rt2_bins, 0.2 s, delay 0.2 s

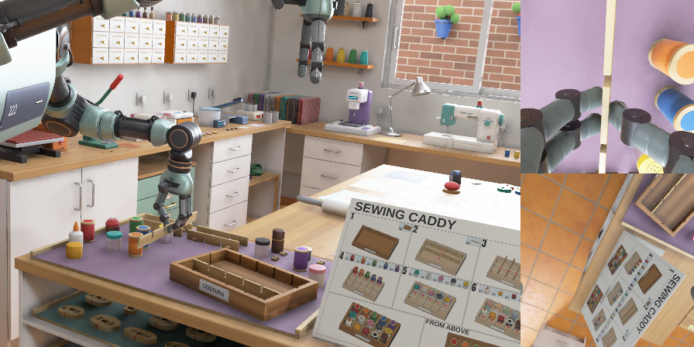R 623 3 1374, 0 0 -100, 0 100 0, 126, tips 0 -75 146, 12 74 147, -12 74 147. L 339 449 940, -12 7 -99, -90 41 13, 0, tips 0 7 145, 12 -9 146, -12 -9 146. Base. Camera 513 -1154 1436, 3 98 -21, 100 -1 7

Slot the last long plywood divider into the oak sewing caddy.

0 128 128 128 128 128 128 0 128 128 128 128 128 128 128 128 128 144 116 131 129 121 156 255 128 128 128 128 128 128 128 128 128 128 128 128
